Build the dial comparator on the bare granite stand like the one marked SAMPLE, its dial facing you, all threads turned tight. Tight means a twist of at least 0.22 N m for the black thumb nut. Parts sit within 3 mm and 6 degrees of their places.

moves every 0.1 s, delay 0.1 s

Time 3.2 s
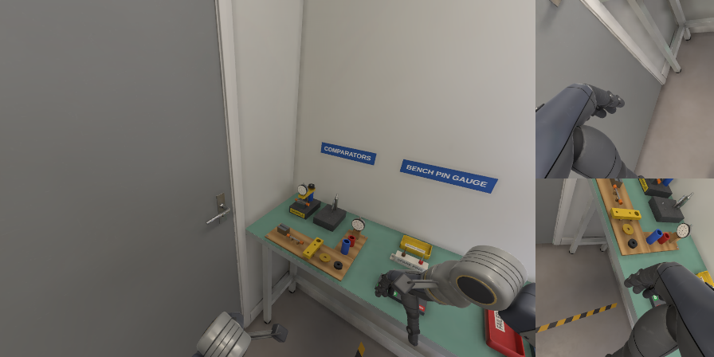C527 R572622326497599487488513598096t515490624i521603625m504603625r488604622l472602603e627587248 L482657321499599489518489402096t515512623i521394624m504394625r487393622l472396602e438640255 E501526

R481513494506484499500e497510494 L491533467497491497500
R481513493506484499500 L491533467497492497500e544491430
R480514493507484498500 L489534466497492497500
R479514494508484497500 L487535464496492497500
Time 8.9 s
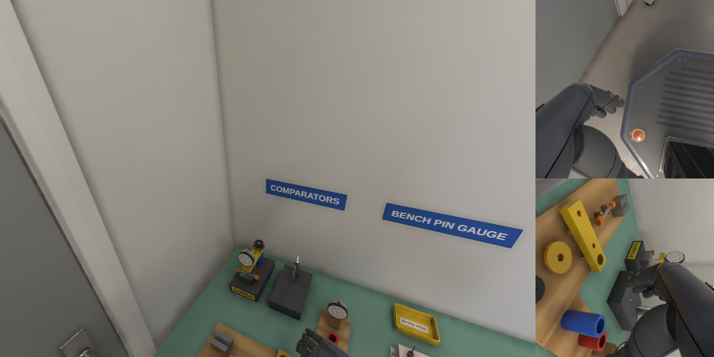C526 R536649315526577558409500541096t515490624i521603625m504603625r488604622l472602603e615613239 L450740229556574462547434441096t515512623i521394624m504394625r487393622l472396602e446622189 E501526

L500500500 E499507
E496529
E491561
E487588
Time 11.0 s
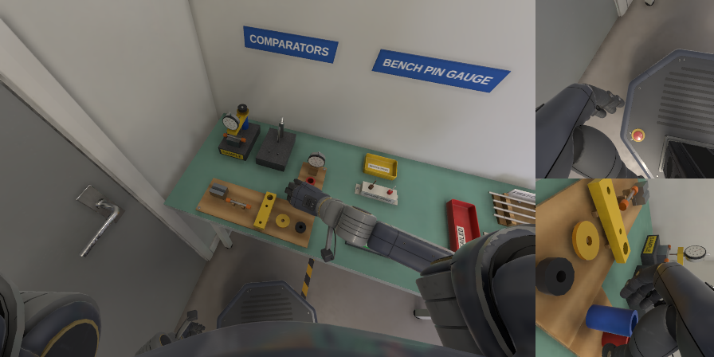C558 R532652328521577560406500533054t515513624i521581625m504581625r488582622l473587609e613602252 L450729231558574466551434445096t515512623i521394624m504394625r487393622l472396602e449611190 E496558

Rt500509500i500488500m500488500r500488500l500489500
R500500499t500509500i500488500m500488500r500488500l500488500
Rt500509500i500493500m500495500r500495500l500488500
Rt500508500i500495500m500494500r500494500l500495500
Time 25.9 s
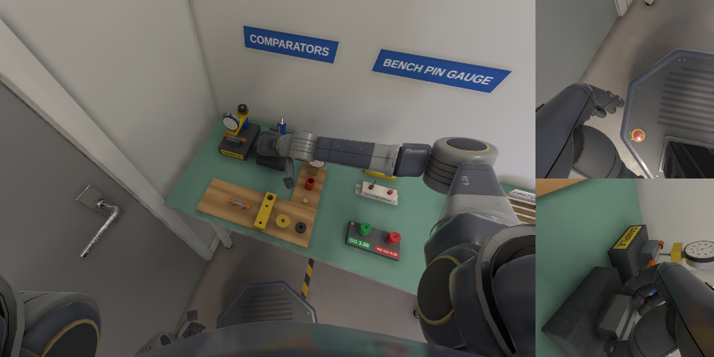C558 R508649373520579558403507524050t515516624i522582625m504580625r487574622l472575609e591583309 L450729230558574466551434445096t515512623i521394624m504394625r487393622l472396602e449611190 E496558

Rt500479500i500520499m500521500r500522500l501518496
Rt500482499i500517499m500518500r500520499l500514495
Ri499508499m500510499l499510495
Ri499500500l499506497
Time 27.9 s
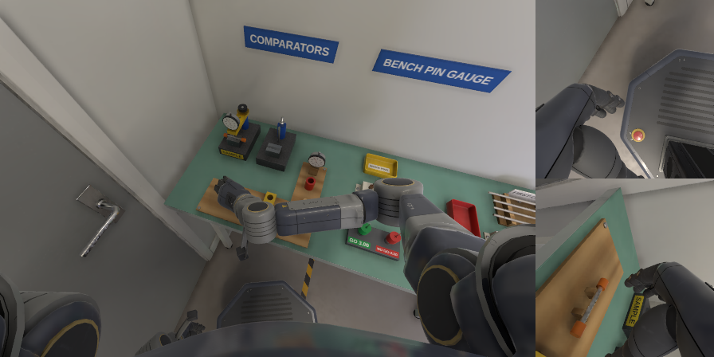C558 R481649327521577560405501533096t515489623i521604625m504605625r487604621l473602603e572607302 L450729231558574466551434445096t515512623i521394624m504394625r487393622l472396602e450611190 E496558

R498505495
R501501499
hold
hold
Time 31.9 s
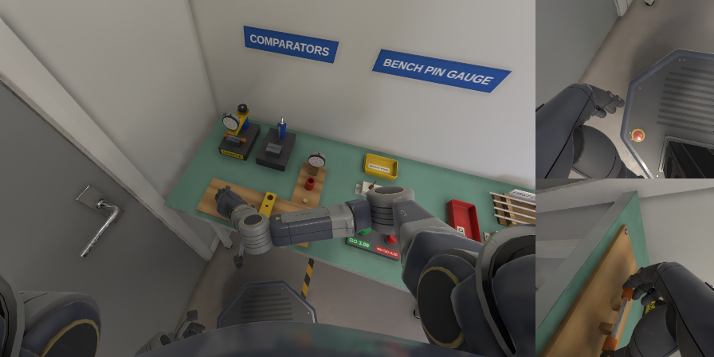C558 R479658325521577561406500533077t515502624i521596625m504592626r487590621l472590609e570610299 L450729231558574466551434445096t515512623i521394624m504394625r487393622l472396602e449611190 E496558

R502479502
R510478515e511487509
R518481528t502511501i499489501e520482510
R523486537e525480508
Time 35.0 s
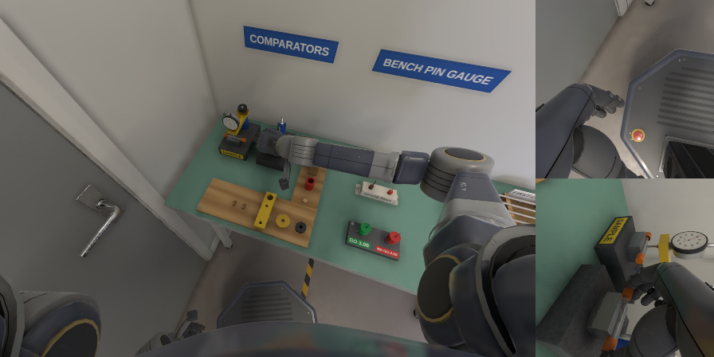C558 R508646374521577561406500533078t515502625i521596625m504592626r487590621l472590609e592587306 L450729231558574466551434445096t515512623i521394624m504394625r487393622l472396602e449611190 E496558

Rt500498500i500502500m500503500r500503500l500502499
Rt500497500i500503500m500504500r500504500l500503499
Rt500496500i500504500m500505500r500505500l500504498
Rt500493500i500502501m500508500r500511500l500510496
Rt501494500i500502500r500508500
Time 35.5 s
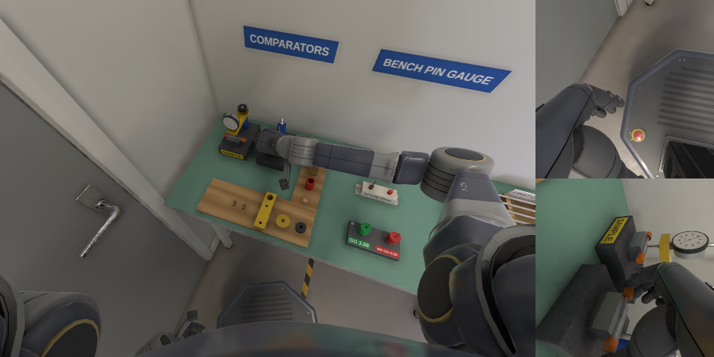C558 R508647374521577561406500533086t514498624i521600625m504596626r487594621l472594607e592587306 L450729230558574466551434445096t515512623i521394624m504394625r487393622l472396602e449611190 E496558

Rr500506500l500507497
Rt501499500l500504498
R500497499t500499500
R499488496
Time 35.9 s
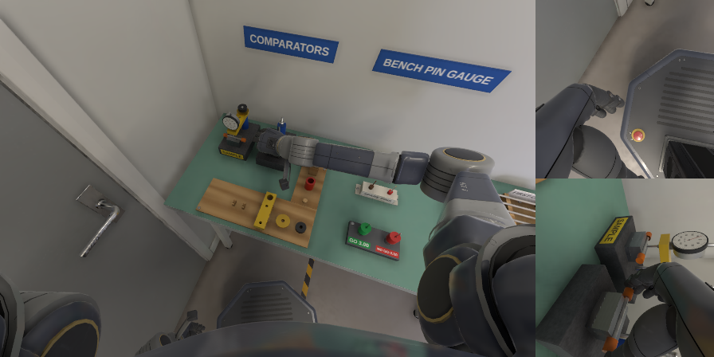C558 R508647374521577561406500533096t515492624i521602625m504602626r487604622l472601604e592587306 L450729230558574466551434445096t515512623i521394624m504394625r487393622l472396602e449611190 E496558

R498479490
R496480477499501499500
R494486465e504500497
R493496457498500499500e503507494
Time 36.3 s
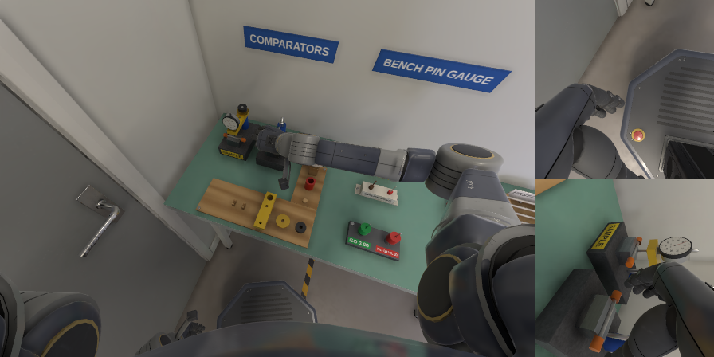C558 R507640369522577560406500534096t515491624i521602625m504602626r487604622l472602604e593585306 L450729230558574466551434445096t515512623i521394624m504394625r487393622l472396602e449611189 E496558

R493505452497500498500e500515492
R493509450498500498500e498517492
R493509449498500498500e495517493
R493509449497500498500e493518493
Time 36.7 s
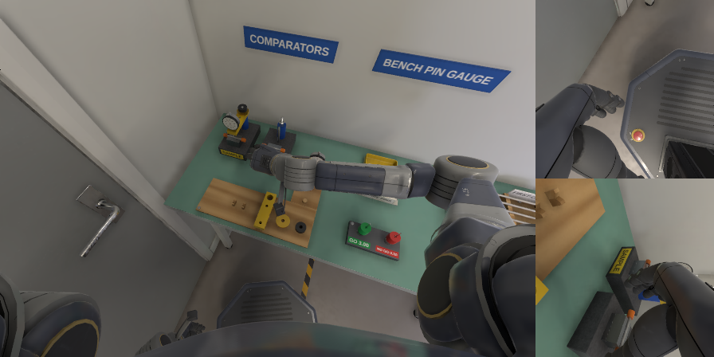C558 R504640351523578558406503534096t515491624i521602625m504602626r487604622l472602604e594590303 L450729231558574466551434445096t515512623i521394624m504394625r487393622l472396602e449611190 E496558

R492508450e490519493
R492508451498500498500
R493509453497500498500
R495512465
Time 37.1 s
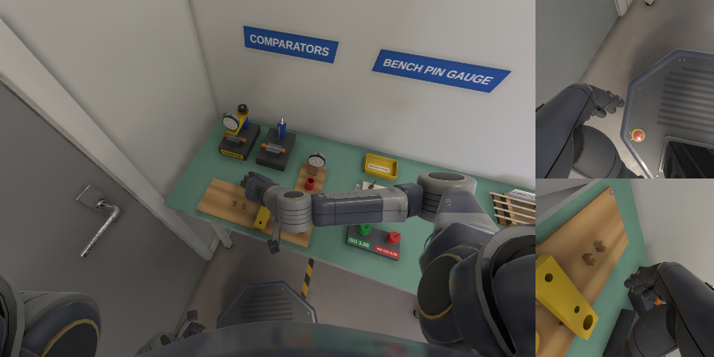C558 R501645326525579555406507533096t515491624i521602625m504602626r487604622l472602604e590598300 L450729231558574466551434445096t515512623i521394624m504394625r487393622l472396602e449611190 E496558

R497514478499500499500
R499509489
hold
hold
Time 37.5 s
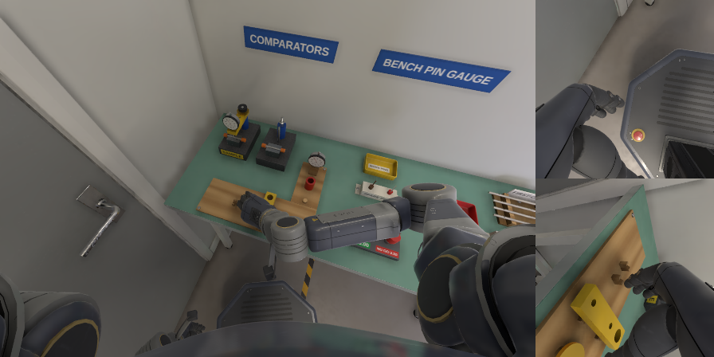C558 R499650315526580554406508533096t515491624i521602625m504602626r487604622l472602604e587604297 L450729231558574466551434445096t515512623i521394624m504394625r487393622l472396602e449611190 E496558

R501500500
R501501500t500505500i500494500m500497499r500496500l500497502
R502507502t500513500i500487500m500489499r500488500l500491504
R502514504t500513500i500488500m500488500r500488500l500491504
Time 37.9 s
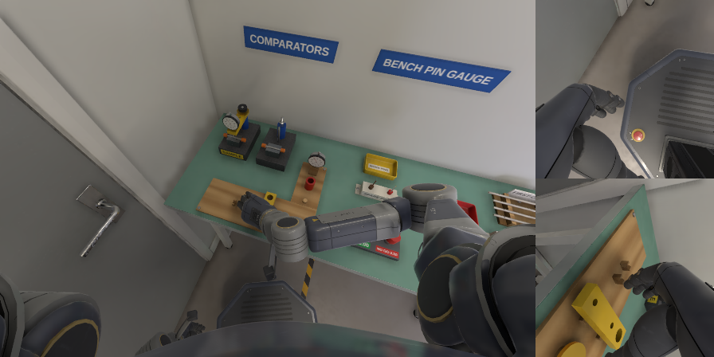C558 R499650316526580554406509533090t515494624i521598625m504600625r487601622l472600605e587604297 L450729231558574466551434445096t515512623i521394624m504394625r487393622l472396602e449611190 E496558

R502515505t500512500i500488500m500487500r500488500l500493503
R502513504t500513500i500487500m500488500r500488500l500490502
R502511503t500514500i500488500m500488500r500488500l500484501
R501508502t500512500i500488500m500488500r500488500
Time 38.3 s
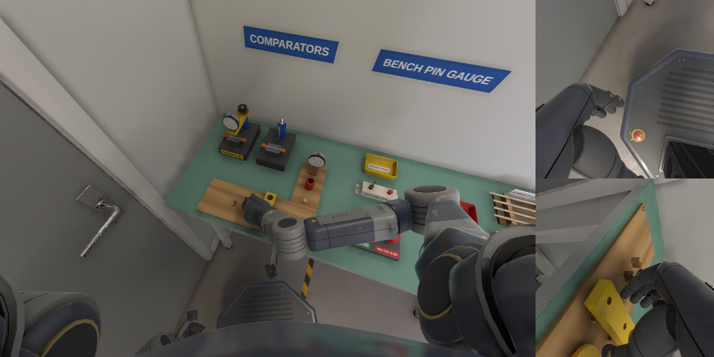C558 R500657318526580554406509533056t515511624i521581625m504583625r487584622l473587609e588604296 L450729231558574466551434445096t515512623i521394624m504394625r487393622l472396602e449611190 E496558

R500504500t500510500i500488500m500488500r500488500l500489500
Rt500509500i500488500m500488500r500488500l500487500
Rt500509500i501495500m500489500r500488500
Rt500498500i501502500m500495500r500495500l500495500
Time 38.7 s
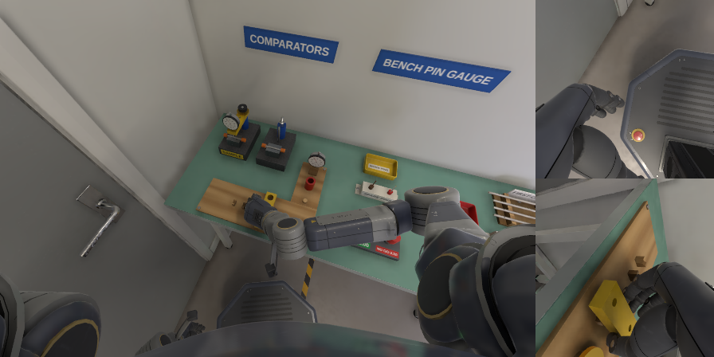C558 R500658318526580554406508533031t515522625i520569626m504569625r487569622l472569609e588604296 L450729231558574466551434445096t515512623i521394624m504394625r487393622l472396602e449611190 E496558

Rt500506498i500495499m500500499r500495500l500498500
R501500499499500500500t501517495i500490497m501498498
Rt502528492i500484496m501495498
Rt503528491i500484495m500493497
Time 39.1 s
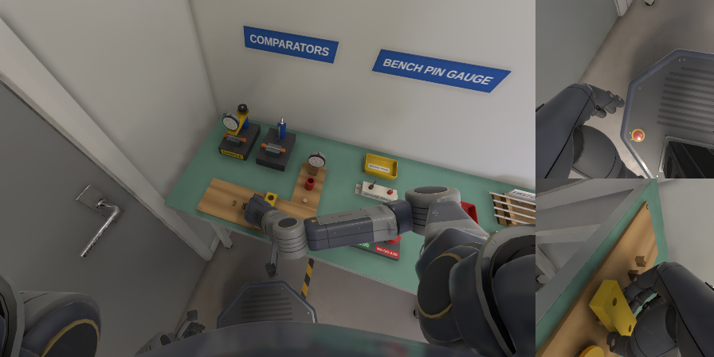C558 R501658318526581553406509533030t515524624i521568625m504568625r487563622l472565609e588604296 L450729231558574466551434445096t515512623i521394624m504394625r487393622l472396602e449611190 E496558

R500498500i499483495m500492497r501495498l500498500
R500490500i499482495m500491497r501494498
R500480502t501523493i499484496m500493498r501495498
R502474512t500521494i500485496r500496499e503487510
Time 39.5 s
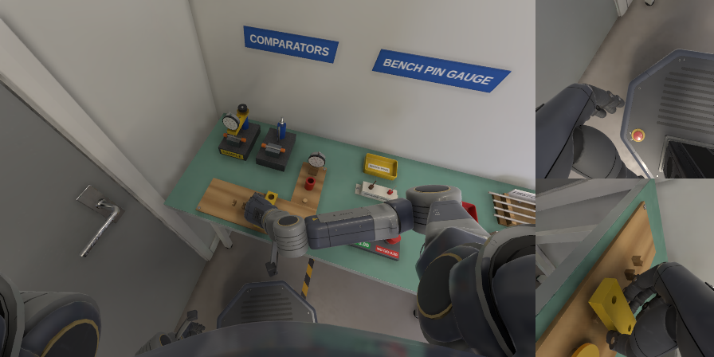C558 R501656318526581553406509533028t517525624i521568626m504568625r488562622l472564609e589604296 L450729231558574466551434445096t515512623i521394624m504394625r487393622l472396602e449611190 E496558

R504472524t500520494m500494498e506481513
R506474534t500523493i499484495e508478512
R507477540t500526492i499483495m501493498e509477511
R508479542t500527491i499482495r501496498e508477510
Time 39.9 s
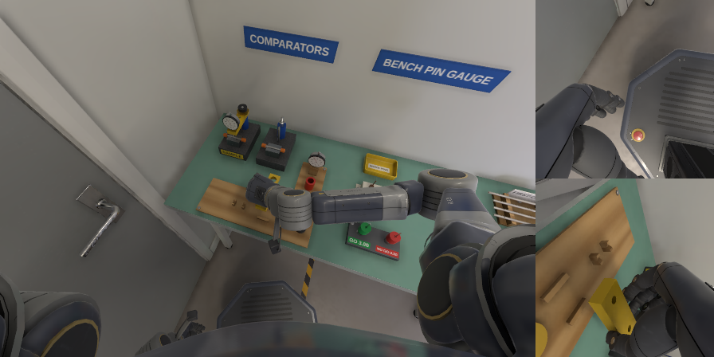C558 R503644331526581553406509533029t516524624i521568626m504568625r487562622l472563609e591596301 L450729230558574466551434445096t515512623i521394624m504394625r487393622l472396602e449611190 E496558

R507479542m501492497e506476510
R507479542501500500500e505476510
R507480541e503476510
R507480541e502476510
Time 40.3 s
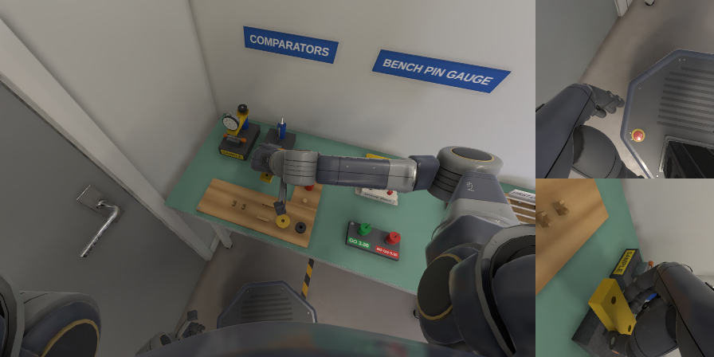C558 R506636350526581553406509533028t516524624i521568626m504567625r488563622l472563609e594586306 L450729230558574466551434445096t515512623i521394624m504394625r487393622l472396602e449611190 E496558

R507479541e500478509
R507479541e498478509
R507479541e498479508
R507480540e495481508
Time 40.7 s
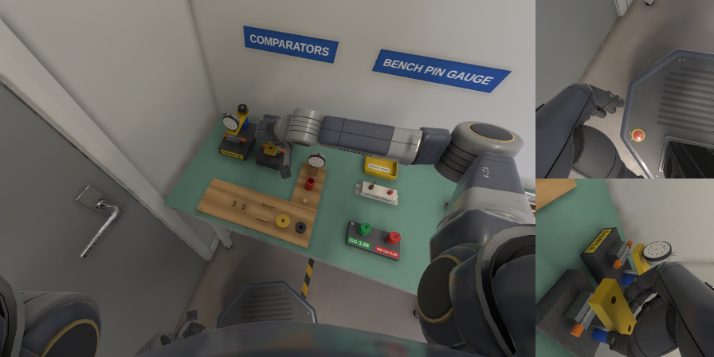C558 R509627369526581553406509533028t516524624i521568626m504567625r488563621l472563609e594575310 L450729230558574466551434445096t515512623i521394624m504394625r487393622l472396602e449611190 E496558

R506485537e493485508
R504499525
R502512512
R501511503
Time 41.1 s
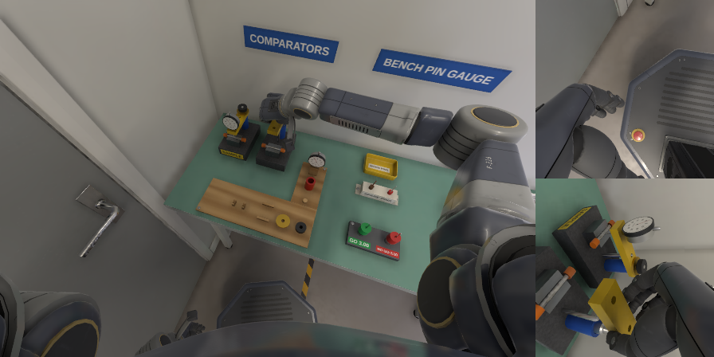C558 R511624383526581553406509533028t516524624i521568626m504567625r488563621l472563609e591569313 L450729230558574466551434445096t515512623i521394624m504394625r487393622l472396602e449611189 E496558

R501504499
hold
hold
R500504499
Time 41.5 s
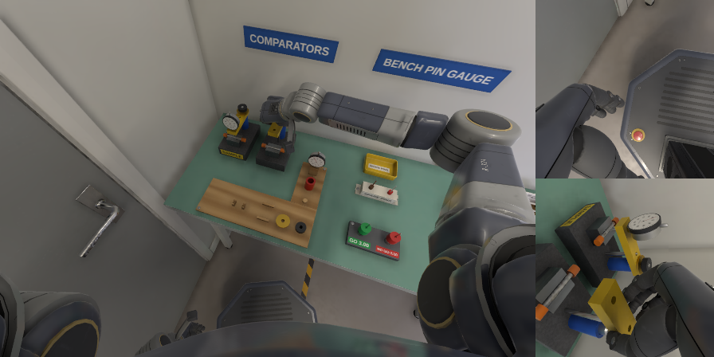C558 R511626383526581553406509533028t516524624i521568626m504567625r488563621l472563609e591571313 L450729230558574466551434445096t515512623i521394624m504394625r487393622l472396602e449611189 E496558

R500509499499499501500
R500511499499498501500
R500511498500498500500
R500510498
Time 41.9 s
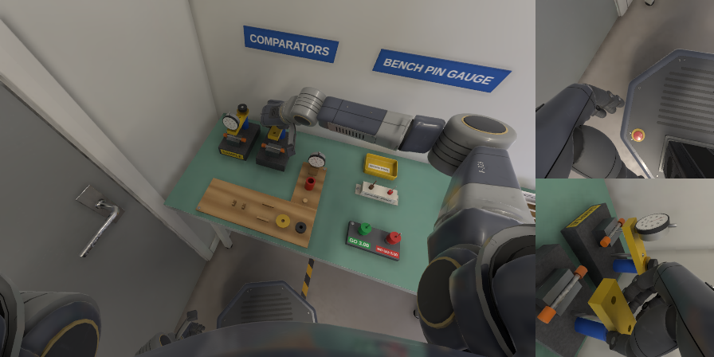C558 R511630383525581553405508531028t516524624i521568626m504567625r488563621l472563609e591573312 L450729230558574466551434445096t515512623i521394624m504394625r487393622l472396602e449611189 E496558

R500509499t499527491r500496499
R500509499
R500509499
R501508499
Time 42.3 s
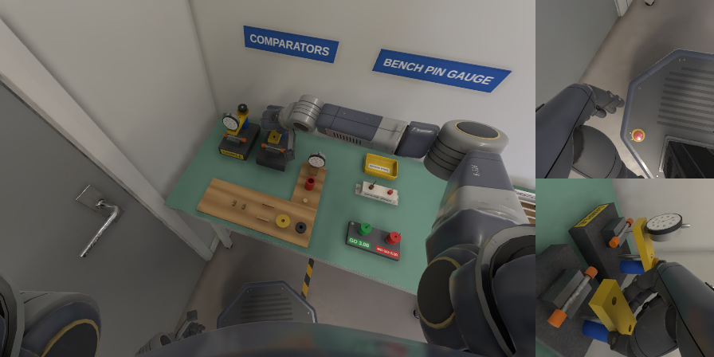C558 R511635383524581553405508531028t515524624i521568626m504568625r487563622l472563609e590576312 L450729230558574466551434445096t515512623i521394624m504394625r487393622l472396602e449611189 E496558

R501506499
hold
hold
hold
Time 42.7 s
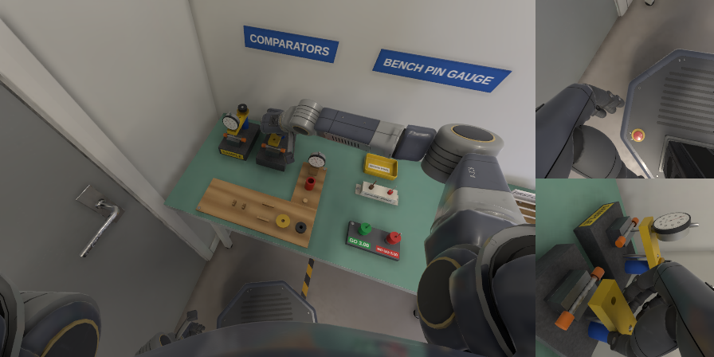C558 R511637383524581553405508531028t515525624i521568626m504568625r487563622l472563609e590578311 L450729230558574466551434445096t515512623i521394624m504394625r487393622l472396602e449611189 E496558

R501499499t500514497i500491498m500496499r500497499
Rt500499500i500499500m500499500r500499500
Rt500498500i500501500m500501500r500502500l500502500
Rt500498500i500503500m500503500r500503500l500503500
Rt500497500i500504500m500504500r500505500l500505500
Rt500494500i500508500m500508500r500510500l500511500
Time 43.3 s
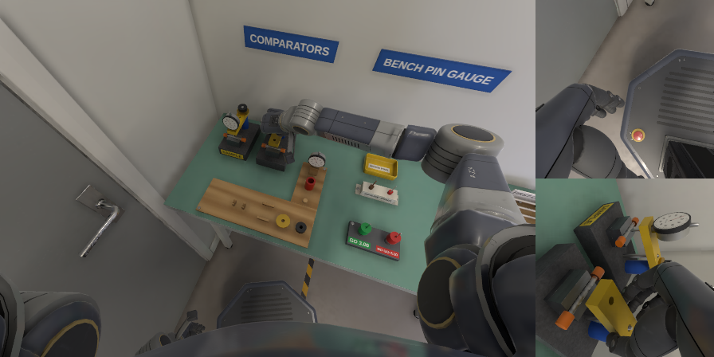C558 R511637383524581553405508531033t515522624i521570626m504570626r487565622l472565609e590578311 L450729230558574466551434445096t515512623i521394624m504394625r487393622l472396602e449611189 E496558

Rt500488500i500513499m500513500r500517500l499518500
Ri500510499m500510500l500516500
Rt500494500r500509499l501509500
Ri500501500l501503500
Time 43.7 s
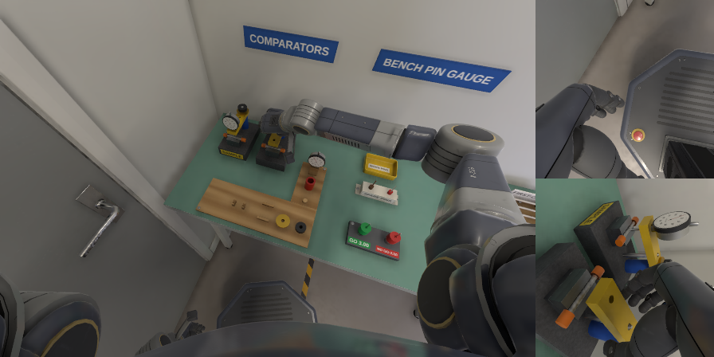C558 R511637383525581553405508531056t515512624i521583626m504582626r487581622l471583610e590578311 L450729230558574466551434445096t515512623i521394624m504394625r487393622l472396602e449611189 E496558

hold
hold
R499493497e502493501
R498483494
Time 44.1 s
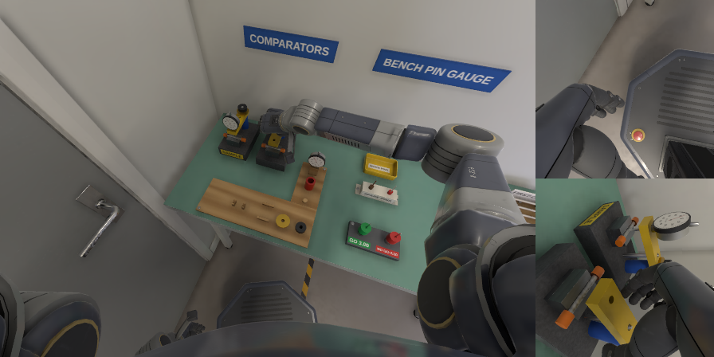C558 R511637383524581553405508531059t515510624i521584625m504583626r487584621l472586609e590578311 L450729230558574466551434445096t515512623i521394624m504394625r487393622l472396602e449611189 E496558

R498475488500501500500
R499473480500503500500
R500484470501505500500
R500502459502508500500
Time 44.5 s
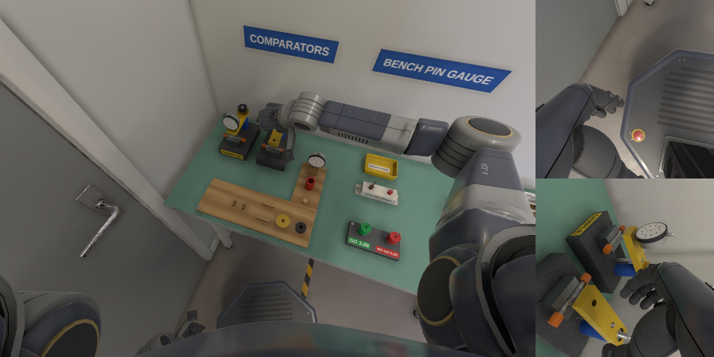C558 R511627376526581553406508534059t515510624i521584625m504583626r487584621l472586609e592573311 L450729230558574466551434445096t515512623i521394624m504394625r487393622l472396602e449611189 E496558

R499514453503510500500e503524490
R499516452503511500500e499526490
R499516451503511500500e495528490
R499515451503510500500
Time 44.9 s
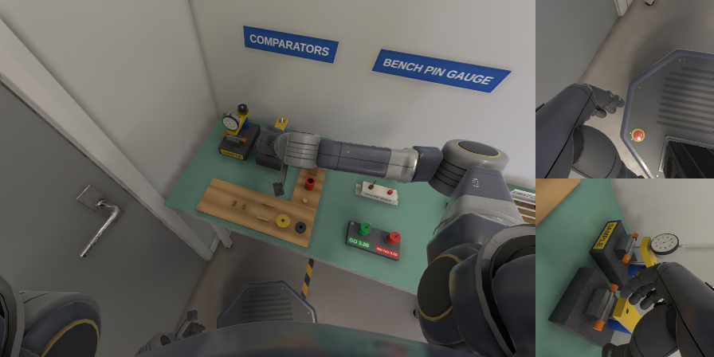C558 R511633356534579551412506548059t515510624i521584625m504583626r487584621l472586609e594583307 L450729230558574466551434445096t515512623i521394624m504394625r487393622l472396602e449611190 E496558

R500515451503510500500
R500515452503511500500
R499516452502511499500e481526494
R499516451502510499500
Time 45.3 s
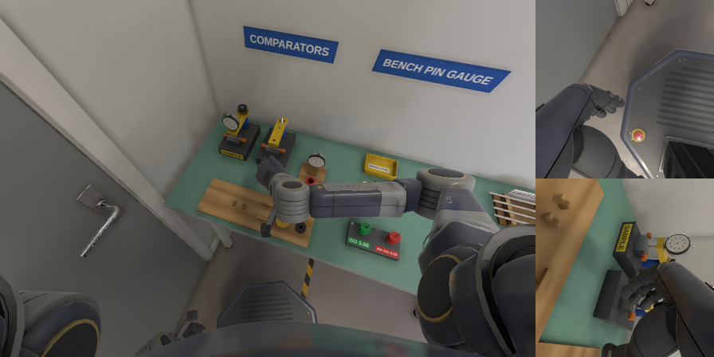C558 R511640335541577549421503561059t515510624i521584625m504583626r487584621l472586609e590596302 L450729231558574466551434445096t515512623i521394624m504394625r487393622l472396602e449611190 E496558

R500516452503510499500
R500516453503510500500
R501516461502509500500
R503517474501506499500
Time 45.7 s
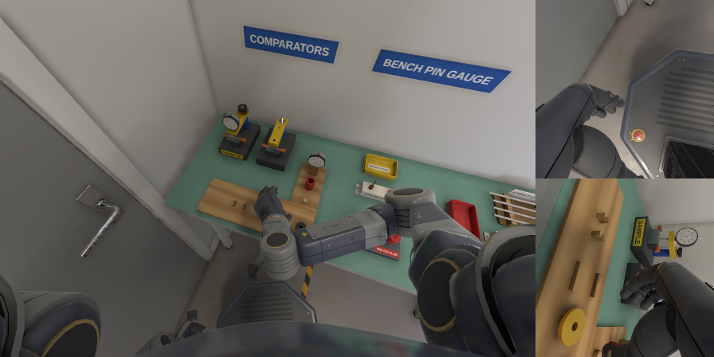C558 R511647314548575546431500573059t515510624i521584625m504583626r487584621l472586609e580608297 L450729231558574466551434445096t515512623i521394624m504394625r487393622l472396602e449611190 E496558

R503514487500503499500
R502507496
hold
R500500500500500500500
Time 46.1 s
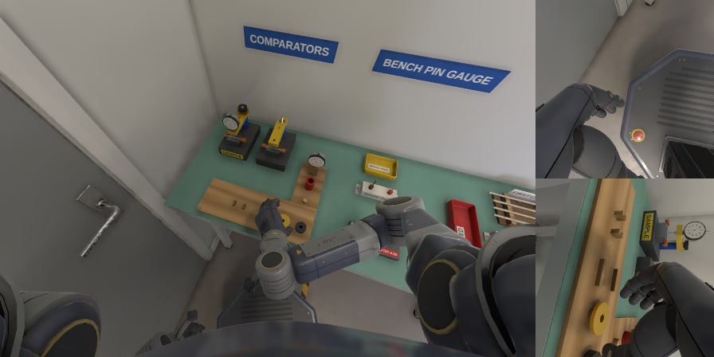C558 R512651309550574544434500575059t515510624i521584625m504583626r487584621l472586609e577612294 L450729231558574466551434445096t515512623i521394624m504394625r487393622l472396602e449611190 E496558

hold
R500499499i500501500m500499499
Rt500495501i499506501m500489496r500494499l500499500
Rt500487500i497514500m500470480r501474489l503482499
Rt500482499i495517499m501465462r502458465l506460485
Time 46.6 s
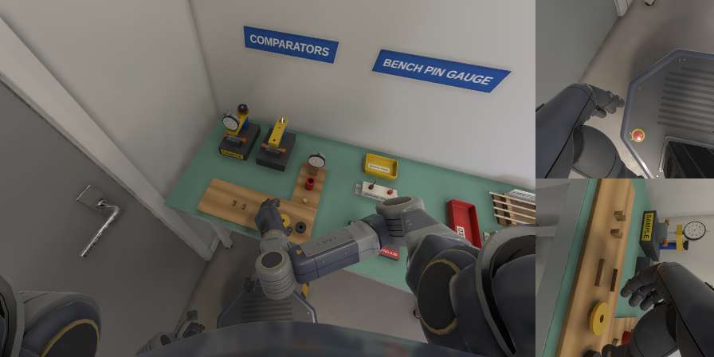C558 R512651309550574544434500576060t515507625i520588626m504576623r487580620l472584610e577612294 L450729231558574466551434445096t515512623i521394624m504394625r487393622l472396602e449611190 E496558

Rt500484498i495514498m502475460r503466452l506456461
Rt500490498i497508498r501484463l503474457
Rm501497490l500494469
Rm500499494r500500496l500502488
